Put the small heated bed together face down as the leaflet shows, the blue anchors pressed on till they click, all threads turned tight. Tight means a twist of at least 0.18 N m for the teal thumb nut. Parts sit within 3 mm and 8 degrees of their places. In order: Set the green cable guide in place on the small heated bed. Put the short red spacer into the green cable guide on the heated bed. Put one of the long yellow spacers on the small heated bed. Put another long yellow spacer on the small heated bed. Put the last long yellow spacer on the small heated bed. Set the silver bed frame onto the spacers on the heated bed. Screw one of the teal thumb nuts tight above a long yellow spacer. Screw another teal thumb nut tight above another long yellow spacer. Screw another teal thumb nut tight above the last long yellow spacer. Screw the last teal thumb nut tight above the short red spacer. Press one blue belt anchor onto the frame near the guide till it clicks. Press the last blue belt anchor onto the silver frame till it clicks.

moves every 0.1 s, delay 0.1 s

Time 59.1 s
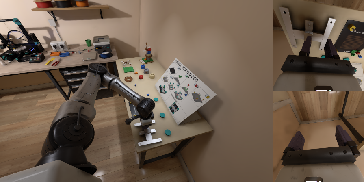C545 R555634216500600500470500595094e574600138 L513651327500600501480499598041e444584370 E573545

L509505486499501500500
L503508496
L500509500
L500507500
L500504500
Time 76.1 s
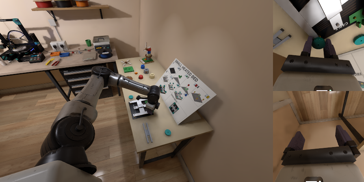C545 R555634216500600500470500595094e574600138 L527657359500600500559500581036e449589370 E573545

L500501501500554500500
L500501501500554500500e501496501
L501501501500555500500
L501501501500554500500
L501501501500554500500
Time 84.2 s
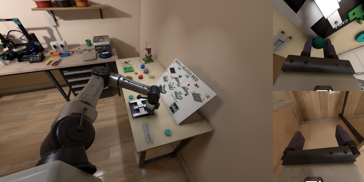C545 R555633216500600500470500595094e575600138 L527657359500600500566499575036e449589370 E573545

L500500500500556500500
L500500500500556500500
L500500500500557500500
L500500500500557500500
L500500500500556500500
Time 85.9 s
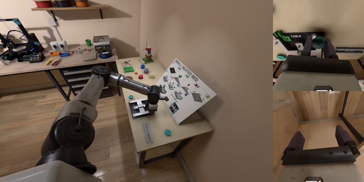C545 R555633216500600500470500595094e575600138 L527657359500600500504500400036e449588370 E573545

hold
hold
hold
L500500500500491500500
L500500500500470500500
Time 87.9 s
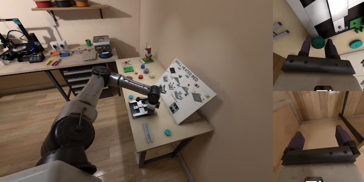C545 R555633216500600500470500595094e575600138 L527657359500600501527500596044e449589370 E573545

L500500500500444500500
L500500500500444500500
L500500500500444500500
L500500500500443500500
L500500500500443500500
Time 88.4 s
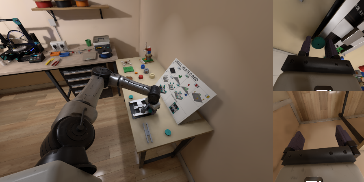C545 R555633216500600500470500595094e575600138 L527657359500600500432499573044e449590370 E573545

L500500500500444500500
L500500500500444499500
L500500500500443500500e501499500
L500500500500443500500
L500500500500444500500
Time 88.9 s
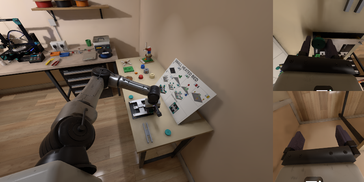C545 R555633216500600500470500595094e575600138 L527657359500600500402500480044e449590370 E573545

L500500500500444500500
L500500500500452500500
L500500500500473500500
L500500500500491500500
hold
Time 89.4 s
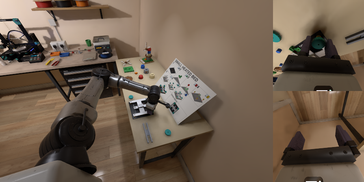C545 R555634216500600500470500595094e574600138 L527658359500600500450500413044e448591370 E573545

L500500500500500500460
L500500500500500500460
L500500500500500500460
hold
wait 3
L500500500500500500462
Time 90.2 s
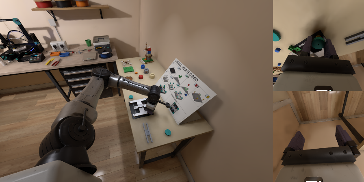C545 R555634216500600500470500595094e574600138 L527657359500600500451500413036e448591370 E573545

hold
hold
L500500500500509500500
L500500500500530500500
L500500500500548500500
L500500500500555500500
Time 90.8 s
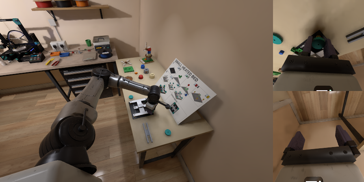C545 R555634216500600500470500595094e574600138 L527657359500600500436500423036e448591370 E573545

L500500500500556500500
L500500500500556500500e501496501
L500500500500557500500
L500500500500557500500
L500500500500556500500
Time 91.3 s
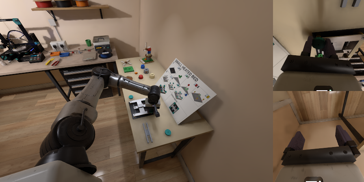C545 R555633216500600500470500595094e575600138 L527657359499600500401499513036e449590370 E573545

L500500500500556500500
L500500500500557500500
L500500500500557500500
L500500500500556500500
L500500500500556500500
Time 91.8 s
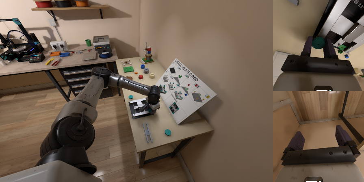C545 R555633216500600500470500595094e575600138 L527657359500600500460499592036e449590370 E573545

L500500500500556500500
L500500500500557500500
L500500500500557500500e500495501
L500500500500556500500
L500500500500556500500
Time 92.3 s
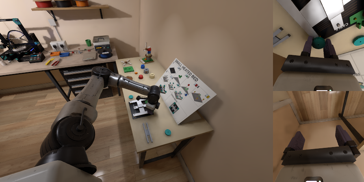C545 R555633216500600500470500595094e575600138 L527657359500600500557500582036e449589370 E573545

L500500500500557500500
L500500500500557500500
L500500500500556500500
L500500500500556500500
L500500500500557500500
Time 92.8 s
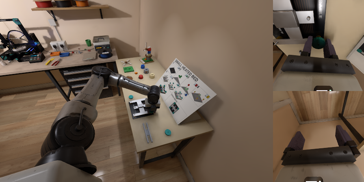C545 R555633216500600500470500595094e575600138 L527657359500600500600500495036e449588370 E573545

L500500500500557500500
L500500500500556500500
L500500500500556500500
L500500500500556500500
L500500500500548500500
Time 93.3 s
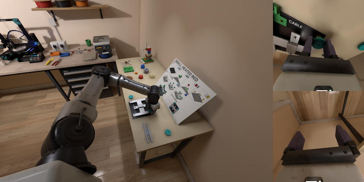C545 R555633216500600500470500595094e575600138 L527657359500600500548500412036e449588370 E573545

L500500500500528500500
hold
hold
L500500500500500500510
L500500500500500500508
hold
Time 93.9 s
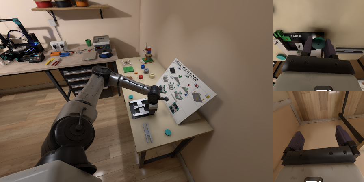C545 R555633216500600500470500595094e575600138 L527657359500600500504500400036e449588370 E573545

hold
hold
hold
L500500500500498500500
L500500500500481500500e501498500
L500500500500460500500
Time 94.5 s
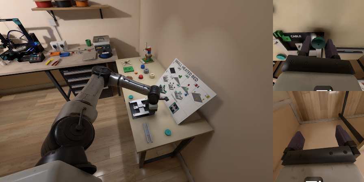C545 R555633216500600500470500595094e575600138 L527657359500600500506500400044e449588370 E573545

L500500500500447500500
L500500500500444500500
L500500500500444500500
L500500500500444500500
L500500500500444500500
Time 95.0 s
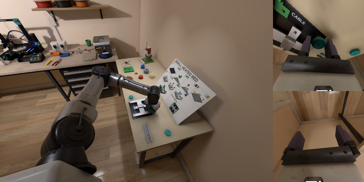C545 R555634216500600500470500595094e574600138 L527658359500600500580500440044e449589370 E573545

L500500500500443500500e501497501
L500500500500443500500
L500499500500444500500
L500500500500444500500
L500500500500443500500
